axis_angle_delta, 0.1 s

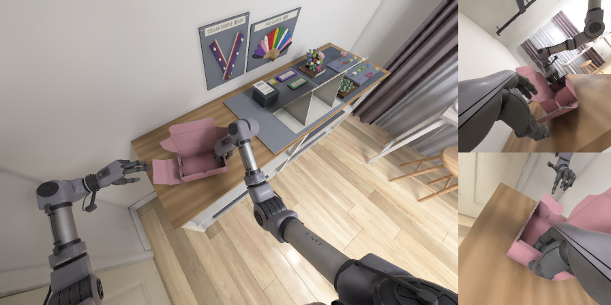R 553 -104 815, -3 1 -100, 10 99 1, 3, tips 14 38 123, 21 56 123, 5 57 124, -12 43 56, -28 40 51. L 562 253 892, 18 -63 -76, -16 74 -65, 68, tips 15 -4 125, 24 -87 126, 5 -87 126, -11 -40 66, -27 -37 60. Base. Camera 223 -21 1490, 46 -15 -87, -32 -95 0

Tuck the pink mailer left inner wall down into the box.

right position: -0.1 0.0 -0.3; rotation: 0.37 0.81 -0.45 0.4; gripper: 0.0; thumb: 0.6 3.4 -1.8; index: -0.1 -1.2 -0.5; middle: 0.0 -1.6 -0.9; ring: 0.0 -0.1 0.1; little: 0.0 0.0 0.0
left position: -0.1 0.8 -0.4; rotation: -0.79 -0.30 0.54 1.9; gripper: 6.1; thumb: 0.0 -0.4 0.0; index: 0.0 0.4 0.0; middle: 0.0 0.4 0.0; ring: 0.0 0.0 0.0; little: 0.0 0.0 0.0
base: 0.0 0.0 0.0
